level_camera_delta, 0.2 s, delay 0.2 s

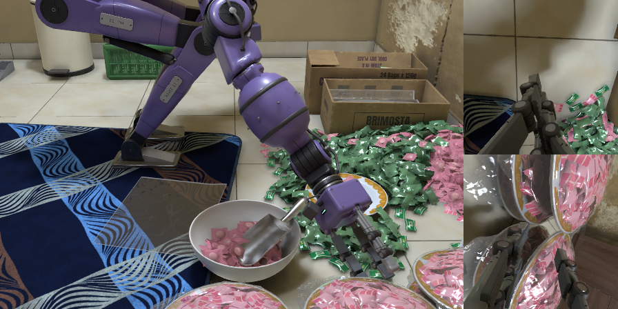R 267 584 666, 44 48 -76, 24 -88 -42, 45. L 60 529 1665, 9 100 2, 96 -9 26, 0. Camera 745, 0 47 88, 100 0 0

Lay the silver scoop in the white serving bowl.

R485487527 L500500500
